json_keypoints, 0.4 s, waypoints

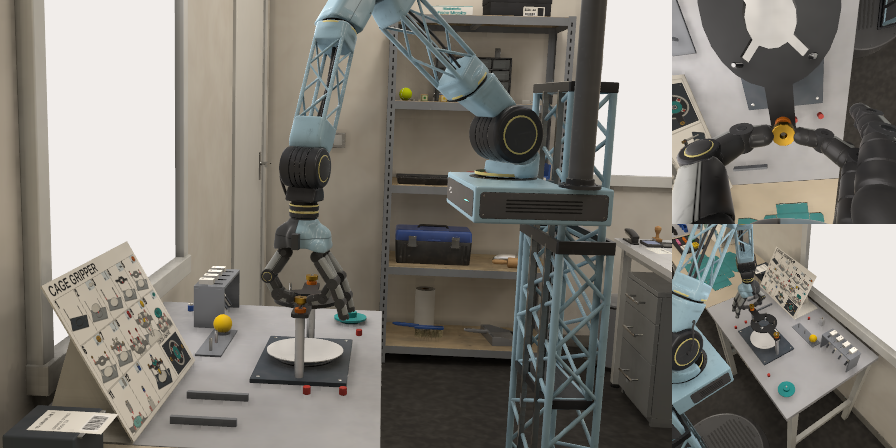R 537 327 168, 1 0 -100, -97 24 -1, 22, tips 0 -25 157, 30 95 176, 0 21 159, -30 95 176. Base. Camera 515 1873 574, -3 -99 -15, -100 2 3
{"arm": {"points": [536.4, 326.8, 287.9, 558.0, 321.7, 168.1, 516.9, 332.1, 167.7], "thumb": [0.0, -24.6, 157.0], "index": [30.3, 94.8, 176.2], "middle": [0.0, 21.1, 159.1], "ring": [-30.3, 95.0, 176.4]}, "base": [0.0, 0.0, 0.000]}

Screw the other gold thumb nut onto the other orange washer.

{"arm": {"points": [536.1, 327.0, 283.6, 550.6, 323.7, 163.7, 523.8, 330.4, 163.5], "thumb": [0.0, -12.4, 151.6], "index": [30.3, 95.5, 176.4], "middle": [0.0, 1.0, 148.1], "ring": [-30.3, 94.9, 176.5]}}
